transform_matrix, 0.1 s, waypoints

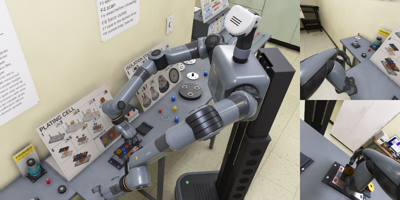R 529 28 63, 0 1 -100, -72 69 0, 22, tips 17 20 108, 26 73 109, 6 43 75, -13 41 66. L 637 309 129, 24 -59 -77, -86 -50 12, 23, tips 17 -19 108, 26 -73 109, 6 -44 75, -13 -41 67. Base. Camera 505 948 1167, -6 -74 -67, -100 8 0
right matrix: -0.692 -0.722 0.003 0.529 -0.722 0.692 0.011 0.028 -0.010 0.005 -1.000 0.063; gripper: 0.022; thumb: 0.017 0.020 0.108; index: 0.026 0.073 0.109; middle: 0.006 0.043 0.075; ring: -0.013 0.041 0.066
left matrix: 0.450 -0.861 0.238 0.637 -0.633 -0.496 -0.595 0.309 0.629 0.117 -0.768 0.129; gripper: 0.023; thumb: 0.017 -0.019 0.108; index: 0.026 -0.073 0.109; middle: 0.006 -0.044 0.075; ring: -0.013 -0.041 0.067
base: 0.000 0.000 0.000

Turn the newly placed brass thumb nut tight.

right matrix: -0.187 -0.982 -0.003 0.525 -0.982 0.187 0.001 0.030 0.000 0.003 -1.000 0.064; thumb: 0.017 0.019 0.108; index: 0.027 0.073 0.109
left matrix: 0.448 -0.864 0.229 0.637 -0.638 -0.489 -0.595 0.308 0.626 0.120 -0.770 0.130; gripper: 0.024; thumb: 0.018 -0.019 0.108; index: 0.027 -0.073 0.109; middle: 0.006 -0.044 0.074
base: 0.000 0.000 0.001
